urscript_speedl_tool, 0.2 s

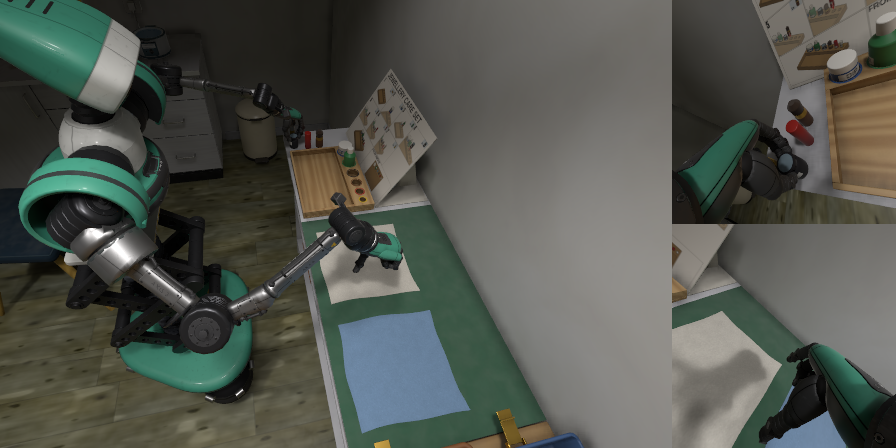R 142 730 499, 1 100 -1, 95 0 33, 72, tips 15 -12 123, 15 105 124, 6 44 75, -10 40 66, -22 39 60. L -122 814 1126, 1 100 -1, -73 0 -68, 26, tips 15 -26 124, 24 -66 125, 7 -66 125, -10 -40 64, -21 -39 58. Base. Camera 863, 4 76 65, 100 -5 0

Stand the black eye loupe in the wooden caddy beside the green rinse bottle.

speedl(in_tool([0.000, 0.000, 0.000, 0.00, 0.00, 0.00]), a=5) # right
rq_move(64) # right
set_thumb([0.000, 0.000, 0.000]) # right
set_index([0.000, 0.000, 0.000]) # right
set_middle([0.000, 0.000, 0.000]) # right
set_ring([0.000, 0.000, 0.000]) # right
set_little([0.000, 0.000, 0.000]) # right
speedl(in_tool([0.001, -0.001, -0.053, 0.00, 0.00, 0.00]), a=5) # left
rq_move(227) # left
set_thumb([-0.003, 0.010, -0.001]) # left
set_index([-0.002, 0.007, -0.005]) # left
set_middle([0.000, 0.000, 0.000]) # left
set_ring([0.000, 0.000, -0.011]) # left
set_little([0.000, -0.005, -0.008]) # left
set_base([0.000, 0.000, 0.00])
